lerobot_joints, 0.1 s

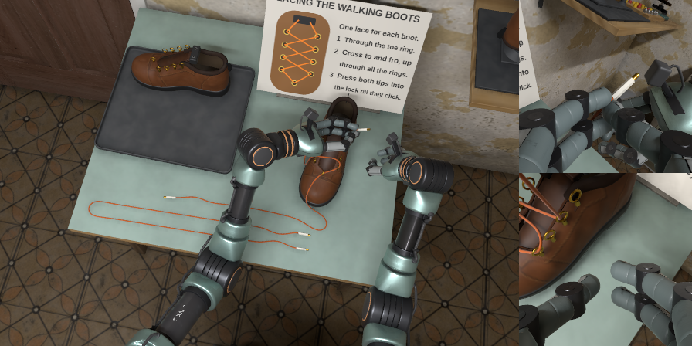R joints 65 -5 65 19 -103 53, 729 -109 910, 39 38 -84, 75 -66 5, 8, tips 0 -13 146, 12 12 146, -12 12 146. L joints 55 -11 82 42 -77 77, 719 -21 1028, 57 -78 -25, -70 -62 35, 0, tips 0 6 146, 12 -4 148, -12 0 147. Torso joints 489. Base. Camera 142 16 2144, 35 11 -93, 32 -95 1
{"right_j1.pos": 64.9, "right_j2.pos": -4.8, "right_j3.pos": 64.9, "right_j4.pos": 19.1, "right_j5.pos": -102.7, "right_j6.pos": 53.5, "right_grip.pos": 6, "right_thumb_x.pos": 0.0, "right_thumb_y.pos": -13.0, "right_thumb_z.pos": 145.5, "right_index_x.pos": 11.5, "right_index_y.pos": 12.2, "right_index_z.pos": 146.1, "right_middle_x.pos": -11.5, "right_middle_y.pos": 11.8, "right_middle_z.pos": 146.2, "left_j1.pos": 54.7, "left_j2.pos": -11.0, "left_j3.pos": 81.9, "left_j4.pos": 42.2, "left_j5.pos": -76.8, "left_j6.pos": 77.1, "left_grip.pos": 0, "left_thumb_x.pos": 0.0, "left_thumb_y.pos": 5.9, "left_thumb_z.pos": 146.1, "left_index_x.pos": 11.5, "left_index_y.pos": -3.8, "left_index_z.pos": 147.7, "left_middle_x.pos": -11.5, "left_middle_y.pos": -0.2, "left_middle_z.pos": 147.0, "t1.pos": 488.9, "forward.pos": 0.0, "left.pos": 0.0, "turn_left.pos": 0.0}

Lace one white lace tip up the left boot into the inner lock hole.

{"right_j1.pos": 64.9, "right_j2.pos": -4.7, "right_j3.pos": 64.8, "right_j4.pos": 19.1, "right_j5.pos": -102.5, "right_j6.pos": 53.5, "right_grip.pos": 7, "right_thumb_x.pos": 0.0, "right_thumb_y.pos": -13.3, "right_thumb_z.pos": 145.5, "right_index_x.pos": 11.5, "right_index_y.pos": 12.6, "right_index_z.pos": 146.7, "right_middle_x.pos": -11.5, "right_middle_y.pos": 11.6, "right_middle_z.pos": 146.0, "left_j1.pos": 50.9, "left_j2.pos": -13.1, "left_j3.pos": 87.8, "left_j4.pos": 43.4, "left_j5.pos": -67.6, "left_j6.pos": 79.3, "left_grip.pos": 0, "left_thumb_x.pos": 0.0, "left_thumb_y.pos": -0.1, "left_thumb_z.pos": 143.5, "left_index_x.pos": 11.5, "left_index_y.pos": 1.4, "left_index_z.pos": 145.6, "left_middle_x.pos": -11.5, "left_middle_y.pos": 3.8, "left_middle_z.pos": 145.2, "t1.pos": 489.0, "forward.pos": 0.0, "left.pos": -0.2, "turn_left.pos": 0.0}
